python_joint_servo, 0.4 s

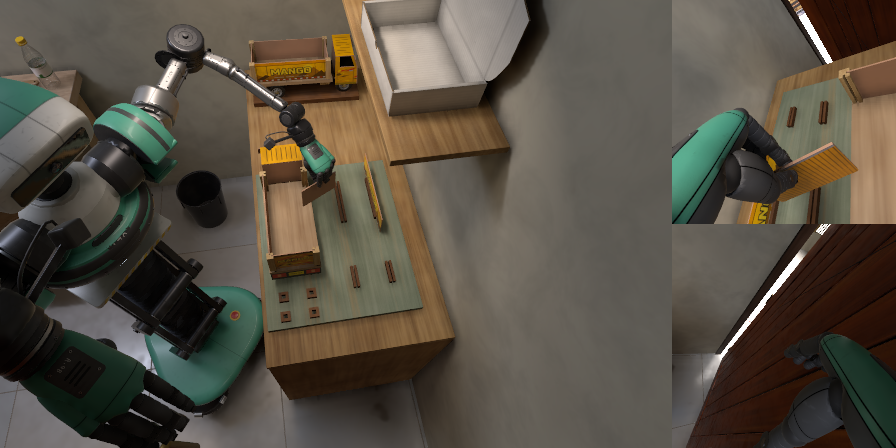R joints 129 29 -71 61 -98 108 -150, 492 -191 753, 0 0 -100, 100 0 0, 96, tips 15 -12 123, 21 106 124, 4 106 125, -13 107 122, -28 104 102. L joints 69 114 -87 116 110 -34 -30, 347 468 269, 7 -1 -100, -94 33 -6, 0, tips 15 -39 124, 16 -52 126, 6 -44 66, -10 -41 59, -22 -40 53. Torso joints 400. Base. Camera 720 -154 1275, -22 45 -87, 88 47 2
right.servo_j([2.257, 0.512, -1.246, 1.059, -1.716, 1.880, -2.613])
right.gripper.move(0.096)
right.move_thumb(0.015, -0.012, 0.123)
right.move_index(0.021, 0.106, 0.124)
right.move_middle(0.004, 0.106, 0.125)
right.move_ring(-0.013, 0.107, 0.122)
right.move_little(-0.028, 0.104, 0.102)
left.servo_j([1.208, 1.988, -1.513, 2.022, 1.919, -0.586, -0.526])
left.gripper.move(0.000)
left.move_thumb(0.015, -0.039, 0.124)
left.move_index(0.016, -0.052, 0.126)
left.move_middle(0.006, -0.044, 0.066)
left.move_ring(-0.010, -0.041, 0.059)
left.move_little(-0.022, -0.040, 0.053)
torso.move(0.400)
base.move(0.000, 0.000, 0.000)

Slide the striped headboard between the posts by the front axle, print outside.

right.servo_j([2.257, 0.512, -1.247, 1.058, -1.716, 1.879, -2.614])
left.servo_j([1.385, 2.251, -1.565, 2.017, 2.278, -1.023, -1.180])
left.move_thumb(0.016, -0.047, 0.122)
left.move_index(0.018, -0.044, 0.124)
left.move_ring(-0.011, -0.042, 0.059)
left.move_little(-0.021, -0.041, 0.054)
